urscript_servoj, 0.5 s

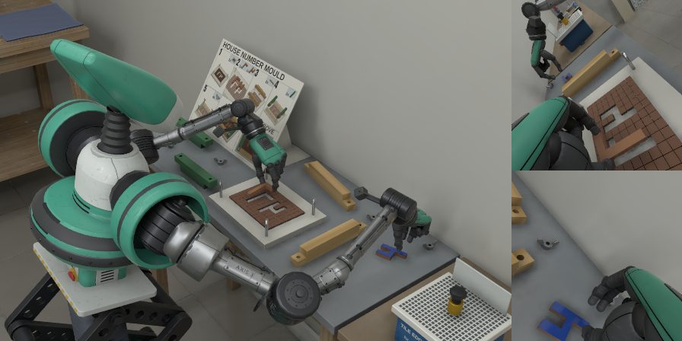R joints 57 50 -28 80 64 -67 -8, 650 -353 47, 5 2 -100, 95 32 6, 26, tips 15 27 125, 24 67 126, 6 67 126, -10 40 66, -21 39 59. L joints 59 26 -38 98 77 -85 -39, 514 26 63, 6 -8 -100, -5 100 -8, 22, tips 15 -21 124, 15 -71 125, 6 -45 63, -10 -42 56, -22 -41 51. Torso joints 182. Base. Camera -400 -1174 1089, 49 68 -55, 81 -59 0
servoj([1.0017, 0.8741, -0.4940, 1.4004, 1.1185, -1.1760, -0.1482]) # right
rq_move(187) # right
set_thumb([0.015, 0.027, 0.125]) # right
set_index([0.024, 0.067, 0.126]) # right
set_middle([0.006, 0.067, 0.126]) # right
set_ring([-0.010, 0.040, 0.066]) # right
set_little([-0.021, 0.039, 0.059]) # right
servoj([1.0289, 0.4578, -0.6587, 1.7157, 1.3379, -1.4813, -0.6733]) # left
rq_move(197) # left
set_thumb([0.015, -0.021, 0.124]) # left
set_index([0.015, -0.071, 0.125]) # left
set_middle([0.006, -0.045, 0.063]) # left
set_ring([-0.010, -0.042, 0.056]) # left
set_little([-0.022, -0.041, 0.051]) # left
set_torso([0.182])
set_base([0.000, 0.000, 0.0000])

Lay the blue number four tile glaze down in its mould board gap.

servoj([1.0044, 0.8737, -0.4965, 1.4029, 1.1149, -1.1810, -0.1446]) # right
set_index([0.024, 0.068, 0.126]) # right
servoj([1.0531, 0.4537, -0.7027, 1.7233, 1.2917, -1.4991, -0.6989]) # left
rq_move(237) # left
set_thumb([0.015, -0.033, 0.122]) # left
set_index([0.016, -0.060, 0.123]) # left
set_middle([0.006, -0.044, 0.063]) # left
set_ring([-0.010, -0.043, 0.056]) # left
set_little([-0.021, -0.041, 0.051]) # left
set_base([0.000, 0.000, 0.0003])
